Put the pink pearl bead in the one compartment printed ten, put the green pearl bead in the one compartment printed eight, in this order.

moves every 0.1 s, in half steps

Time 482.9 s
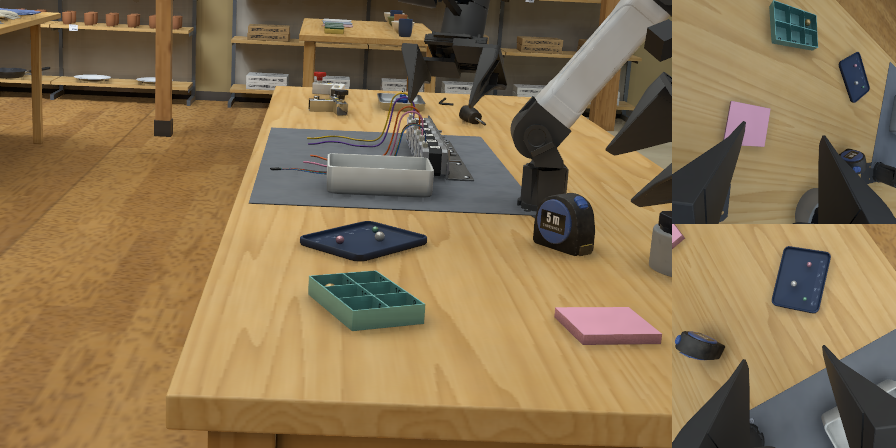C515 R537544590482586452407500536075 L571543495445576534493455589075

hold
R496500498502494503500
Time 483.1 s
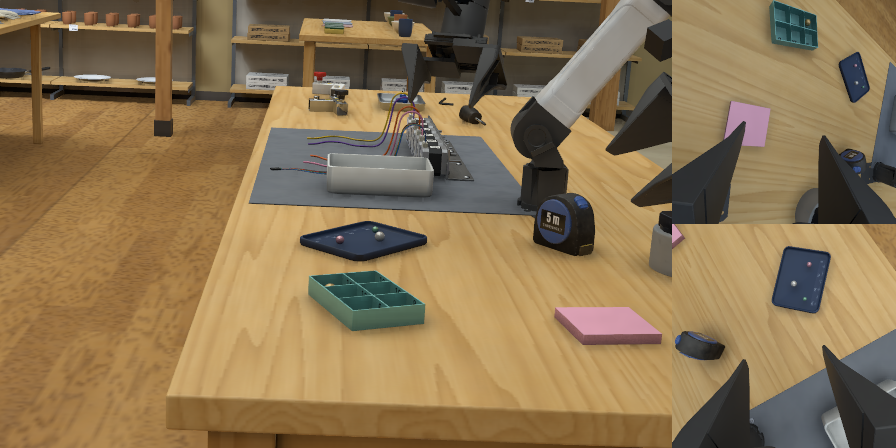C515 R537544590482586452406500535075 L571543495445576534493455589075

R490500493507484510500
R483502487512474516500
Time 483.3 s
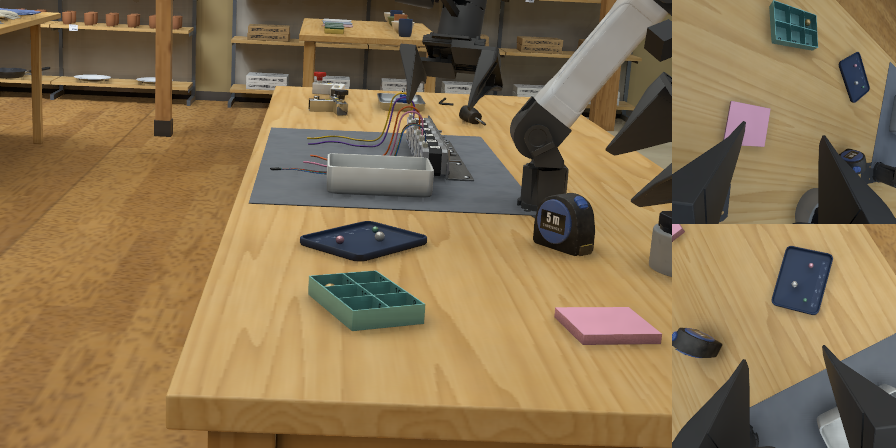C515 R537545589483587453404497529075 L571543495445576534493455589075

R480502485512468521500
R477504482514466522500
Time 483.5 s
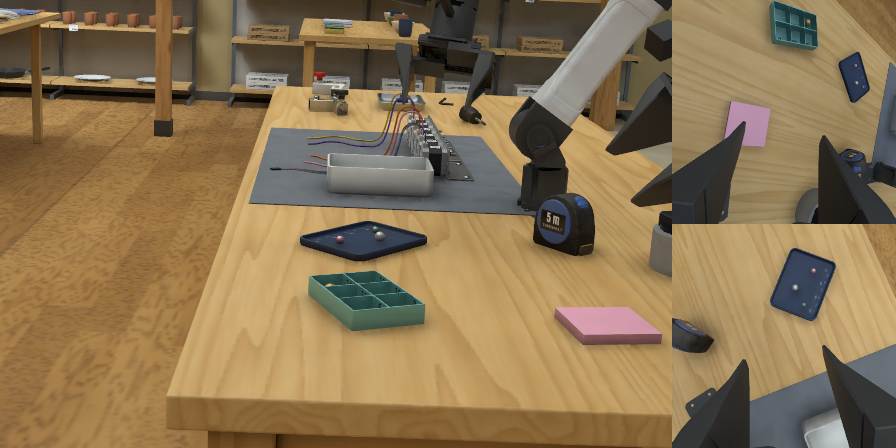C515 R535545588482587455402490518075 L571543495445576534493455589075

R479504481514466522500
R478504479515464521500
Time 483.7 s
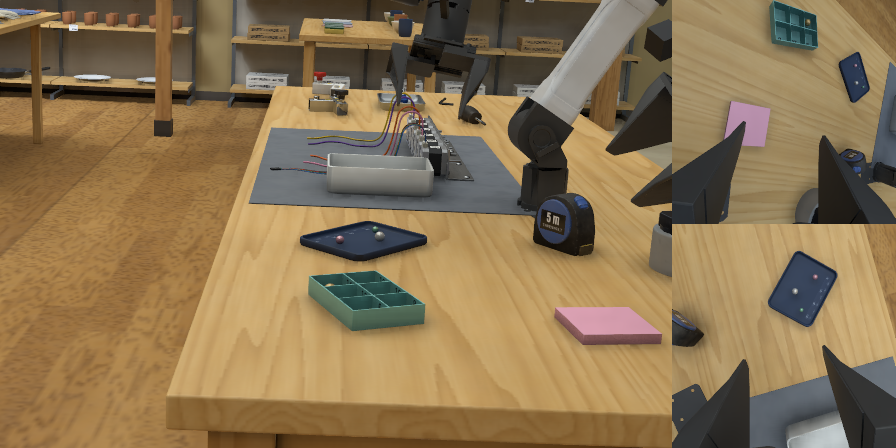C515 R533546586482588457402483506075 L571543495445576534493455589075

R476506480514464520500
R475506479514464520500
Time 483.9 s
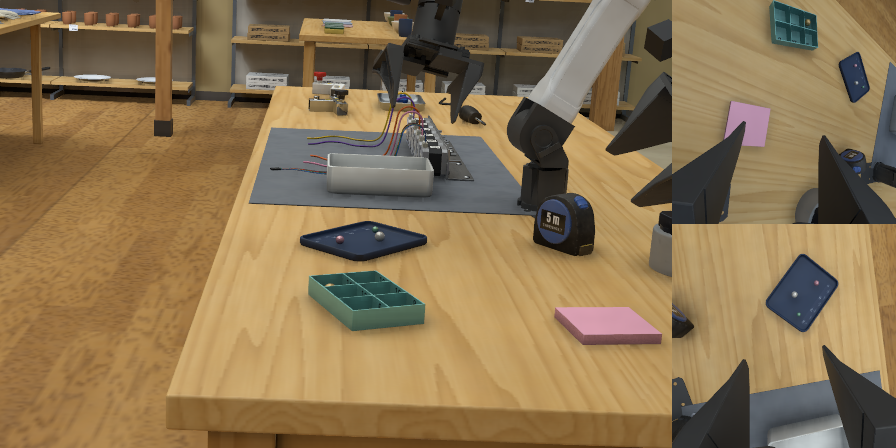C515 R531547584482589458403477494075 L571543495445576534493455589075

R475508479514464522500
R476506477514464522500
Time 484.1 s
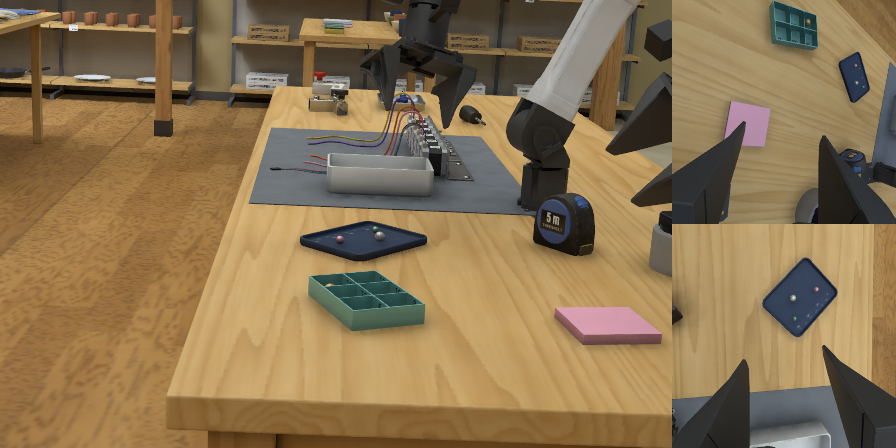C515 R530548582481590460405473484075 L571543495445576534493455589075

R475508476514464522500
R474508474512464521500
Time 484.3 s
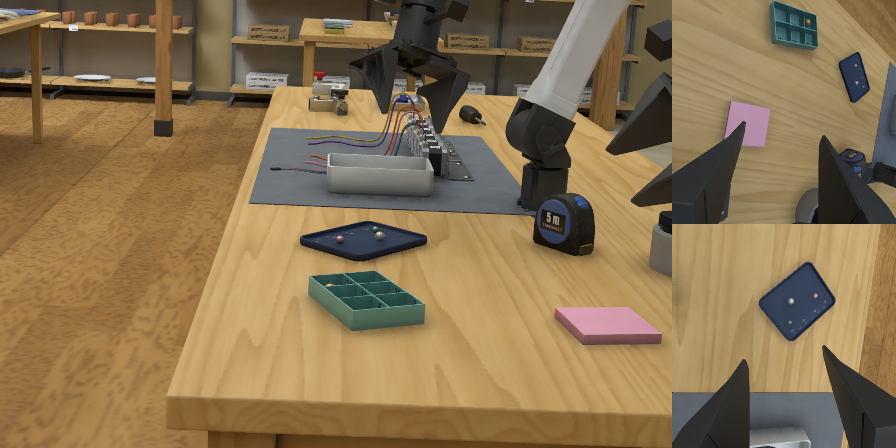C515 R528549579480590462411466469075 L571543495445576534493455589075

R474510474512466521500
R474510474515466521500
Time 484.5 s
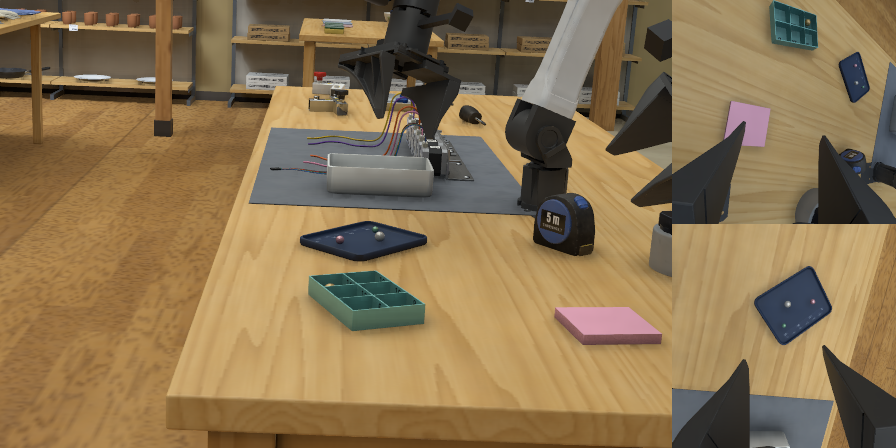C515 R526550577478590463417463457075 L571543495445576534493455589075

R474510474515464521500
R473508473512464521500
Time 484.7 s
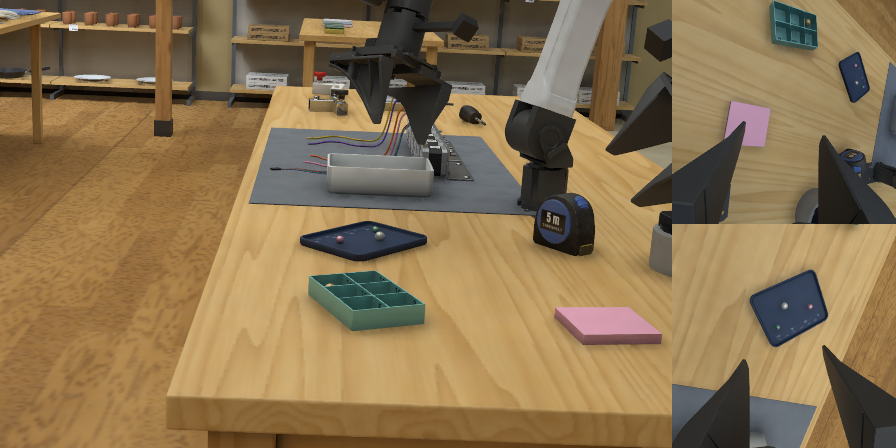C515 R524552575477591465426460446075 L571543495445576534493455589075

R471510474512464521494
R473512473514464522500
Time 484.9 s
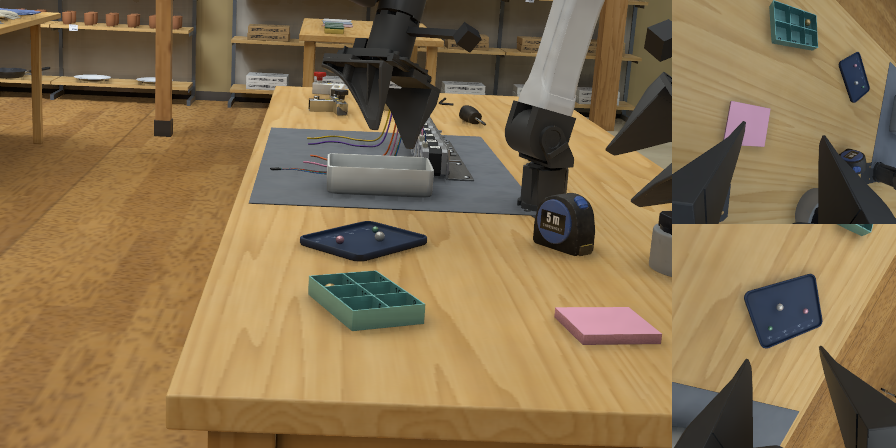C515 R521553572476591466436458436069 L571543495445576534493455589075

R474512474514464522494
R476512473512464521500
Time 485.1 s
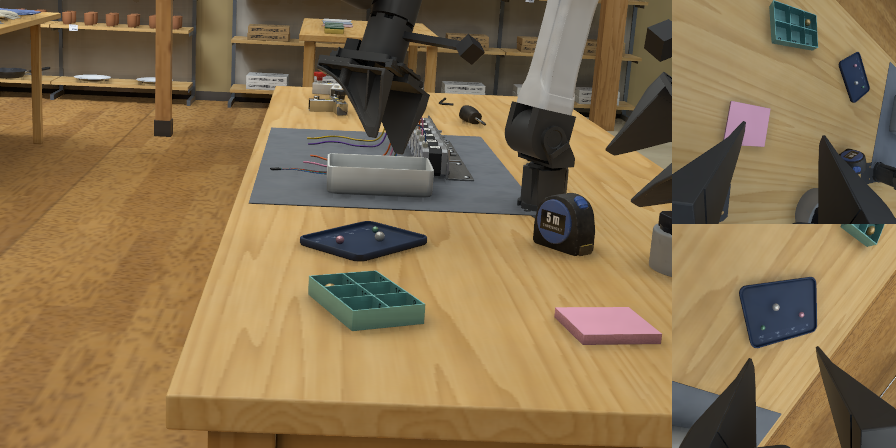C515 R519555570474590467447457427063 L571543495445576534493455589075

R474512474512466521495
R474514474512466521500
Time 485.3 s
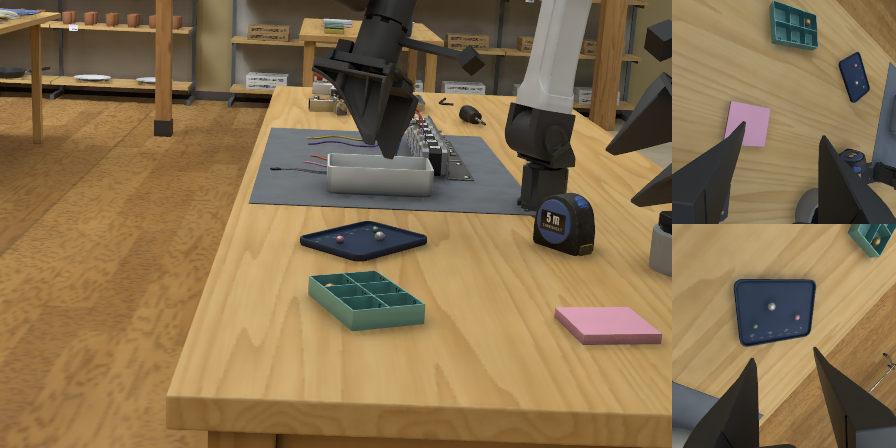C515 R518556568472590467458458420058 L571543495445576534493455589075

R474514474514464520494
R474514474514464520500
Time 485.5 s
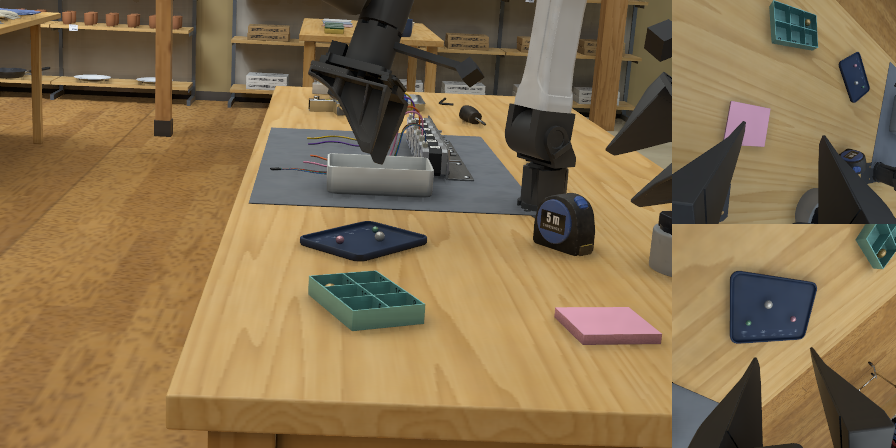C515 R516558566470590468471460413052 L571543495445576534493455589075

R474514474512464521494
R478514476512464521500
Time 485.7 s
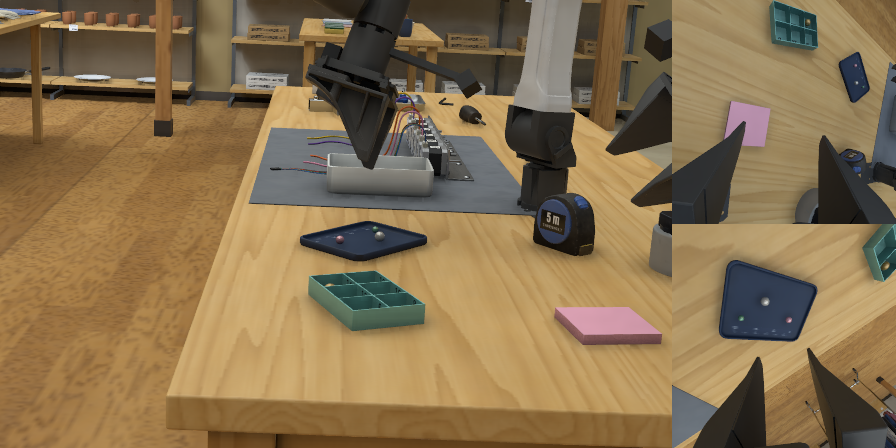C515 R514559564468589468484462409046 L571543495445576534493455589075

R478516476512464521494
R478516476512464521500
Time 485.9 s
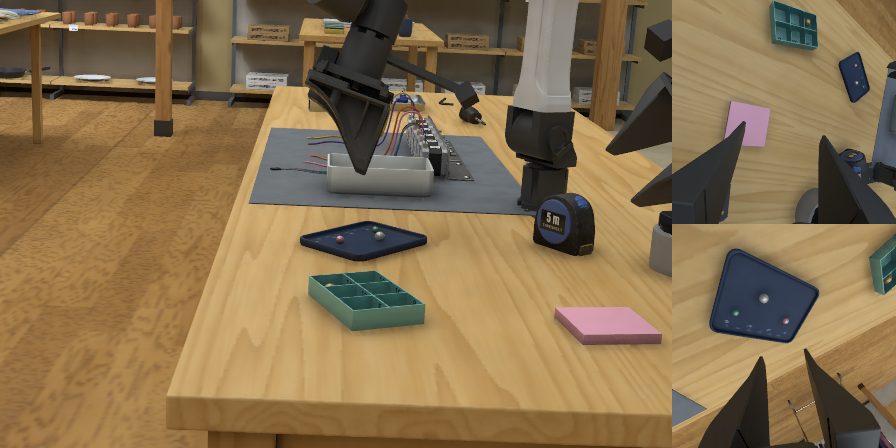C515 R512561562467589468497465406040 L571543495445576534493455589075

R479516478514464522495
R484520482514466520500
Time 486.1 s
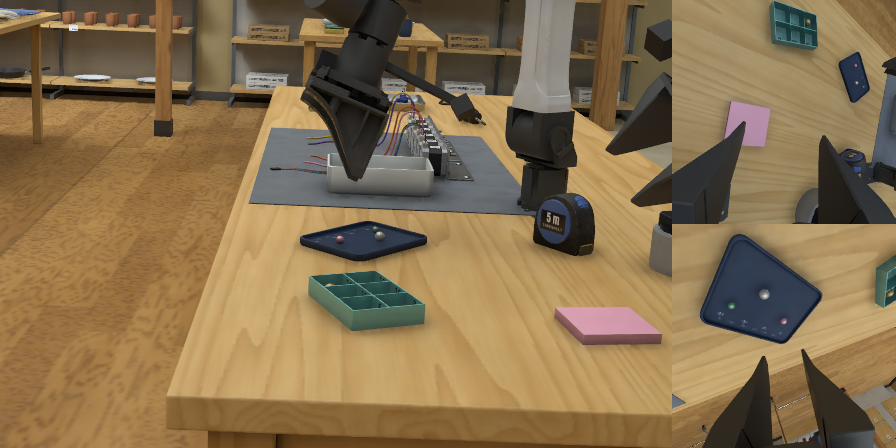C515 R511563560465588468511470405035 L571543495445576534493455589075

R488526484513466518494
R491530487514466517500
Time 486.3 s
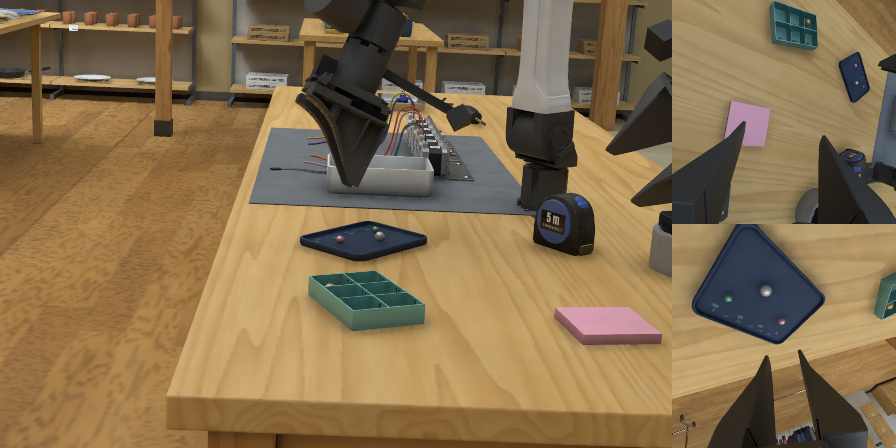C515 R510565559463587468523475406029 L571543495445576534493455589075

R493530490516464518494
R494530492514464517500
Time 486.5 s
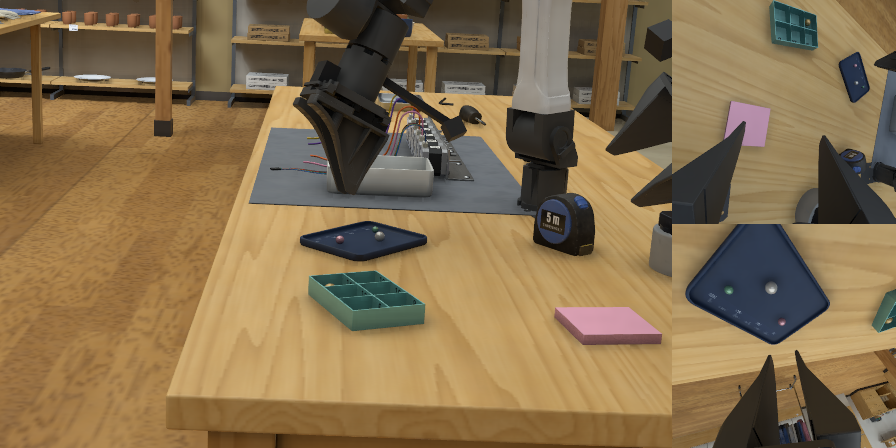C515 R509567558461586467536481408023 L571543495445576534493455589075

R495532493514464517500
R497532495514464517500
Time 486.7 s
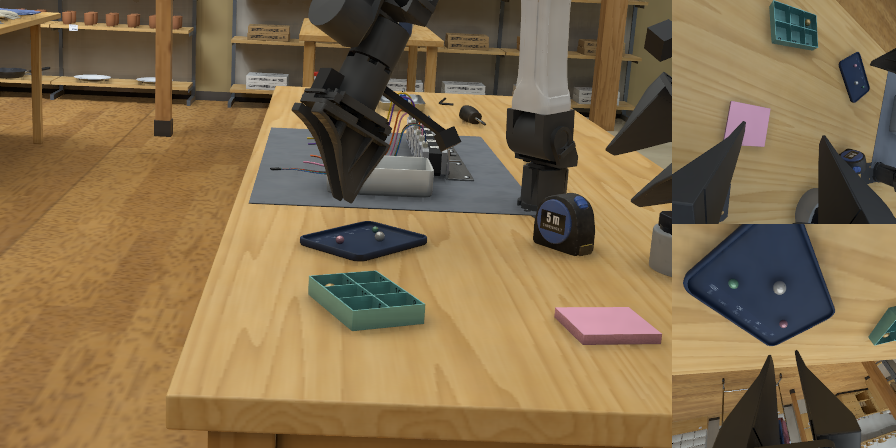C515 R508569557460585466545486412023 L571543495445576534493455589075

R498532497514464517500
R498528497513470515500
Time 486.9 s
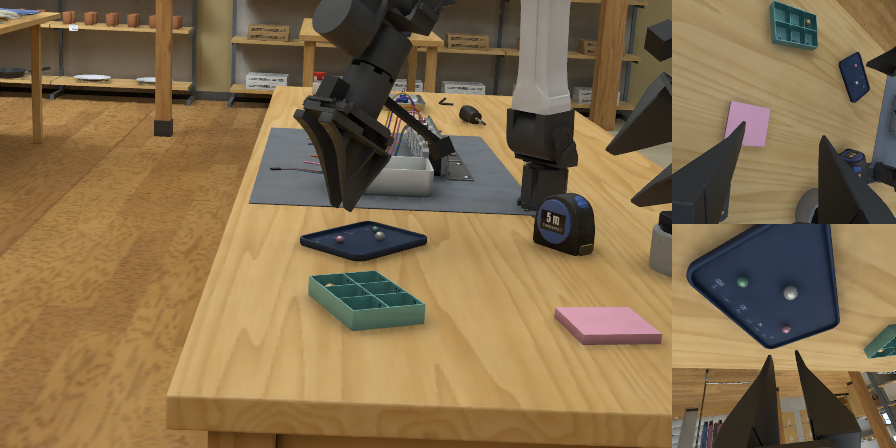C515 R508571556459584465558494419023 L571543495445576534493455589075

R499524498511476512500
R502518499509484509500
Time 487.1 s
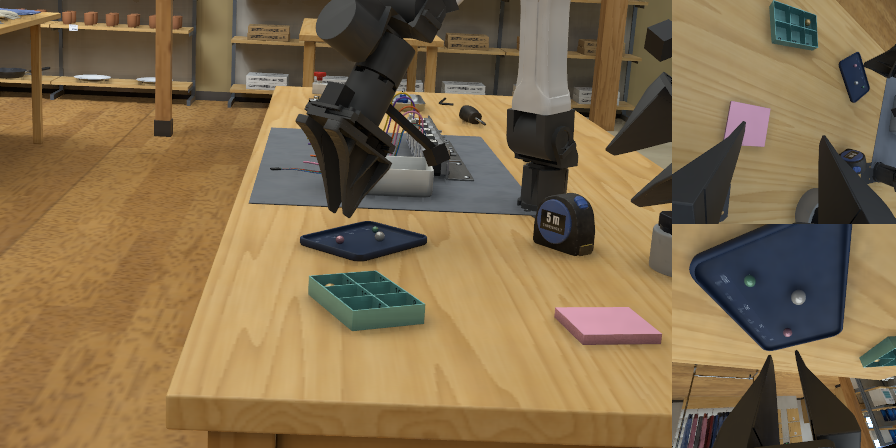C515 R507573556458584464564499423023 L571543495445576534493455589075

hold
hold
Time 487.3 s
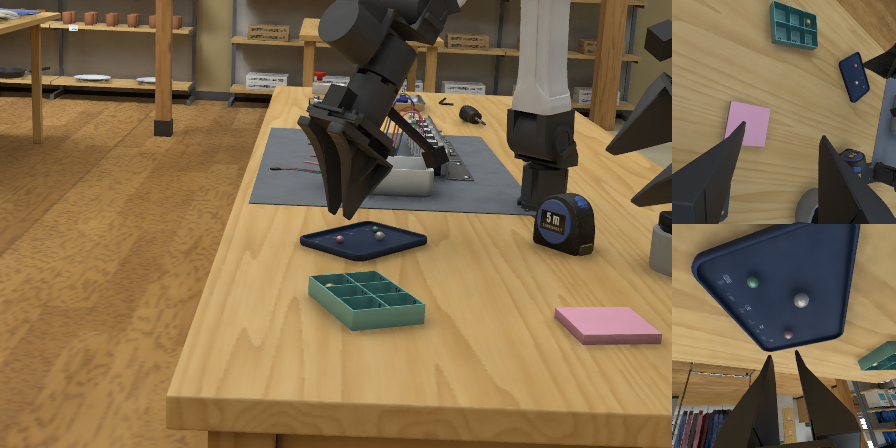C515 R507573556458583465565501424023 L571543495445576534493455589075

hold
R500516493
R498524484500500500500
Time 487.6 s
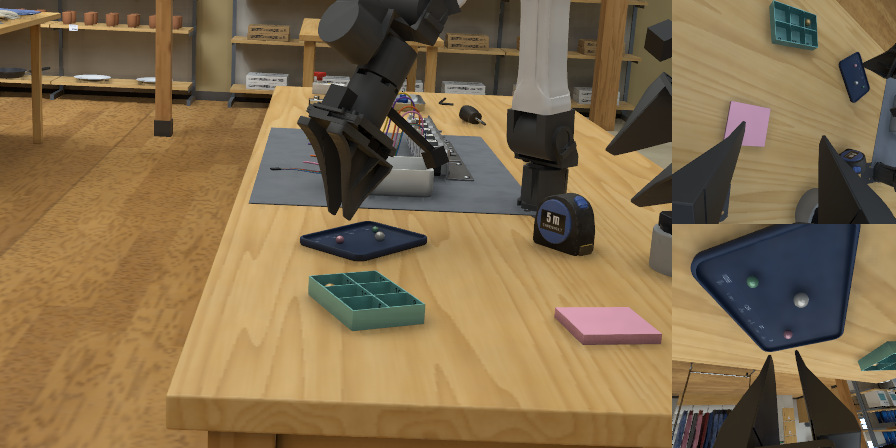C515 R507573556458583465565501424023 L571543495445576534493455589075

R501532484
R501532492
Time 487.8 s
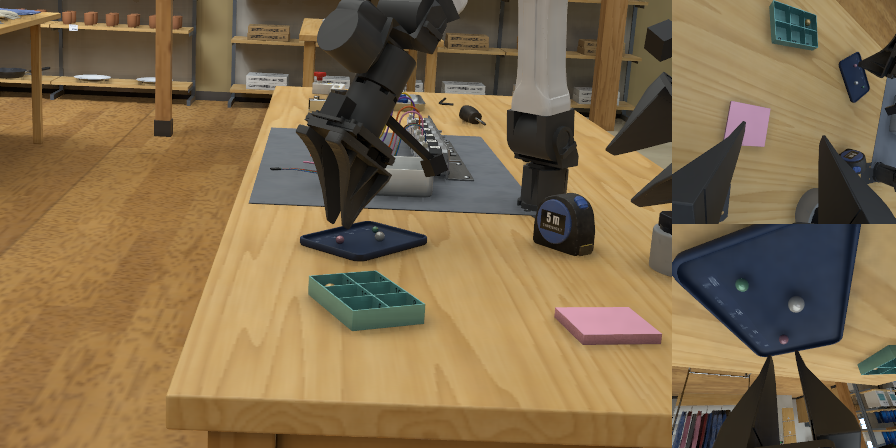C515 R507576554458583464565500424023 L571543495445576534493455589075

R503530498502500499500
R503526500
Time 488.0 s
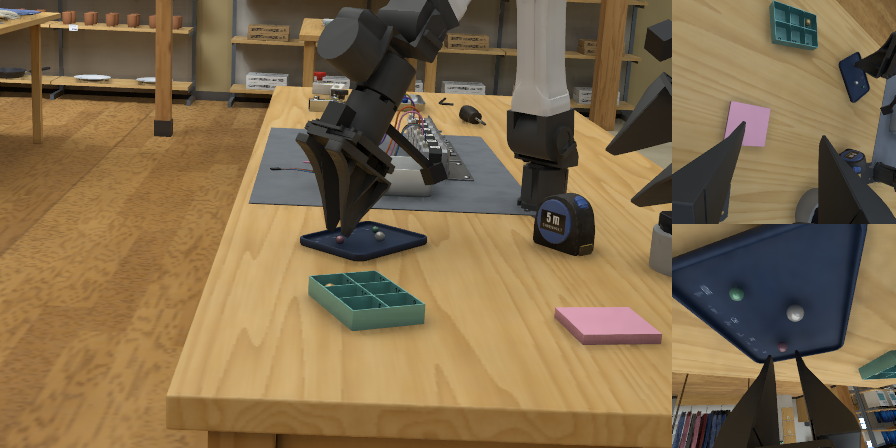C515 R507578553458583464565500424023 L571543495445576534493455589075

R504522502
R504518502502502499495
